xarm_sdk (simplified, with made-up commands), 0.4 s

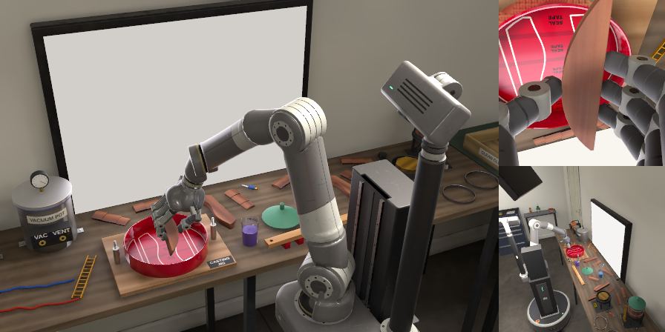R 330 -449 167, 31 -24 -92, 95 2 31, 35, tips 0 -31 175, 30 28 178, 0 28 178, -30 28 178. Base. Camera 659 947 1226, -33 -79 -51, -92 38 1
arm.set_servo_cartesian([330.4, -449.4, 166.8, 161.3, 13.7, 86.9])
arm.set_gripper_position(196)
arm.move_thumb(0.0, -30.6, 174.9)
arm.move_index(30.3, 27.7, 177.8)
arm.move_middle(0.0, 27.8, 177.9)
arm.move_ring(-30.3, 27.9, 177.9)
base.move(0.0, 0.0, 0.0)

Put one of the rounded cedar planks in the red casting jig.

arm.set_servo_cartesian([331.1, -449.2, 167.0, 161.4, 13.7, 86.9])
arm.set_gripper_position(115)
arm.move_thumb(0.0, -19.9, 171.6)
arm.move_index(30.3, 21.3, 176.4)
arm.move_middle(0.0, 22.0, 176.5)
arm.move_ring(-30.3, 22.0, 176.5)
base.move(-81.5, 0.3, -0.4)
